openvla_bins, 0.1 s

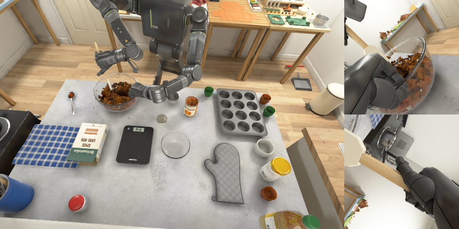R -391 -286 882, -80 -37 48, -58 70 -42, 0, tips 65 97 77, 22 43 57, 5 44 53, -12 42 46, -29 40 44. L -208 -119 1004, -38 31 87, 72 69 7, 0, tips 15 -40 123, 17 -54 125, 3 -50 126, -12 -48 122, -26 -53 109. Base. Camera 865, 4 -57 -82

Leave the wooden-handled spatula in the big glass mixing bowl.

116 138 125 125 127 128 0 128 128 128 128 128 128 128 128 128 128 128 128 128 128 128 128 128 128 128 128 128 0 128 128 128 128 128 128 128 128 128 128 128 128 128 128 128 128 128 128
